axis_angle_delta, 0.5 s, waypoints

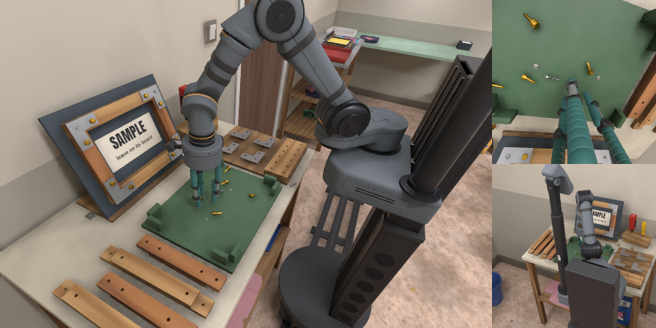R 447 312 27, 0 0 -100, -82 57 0, 41. Base. Camera 125 755 582, 32 -72 -62, -89 -45 7

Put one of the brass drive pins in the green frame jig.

position: 1.1 -8.4 4.5; rotation: -0.01 0.01 1.00 10.4
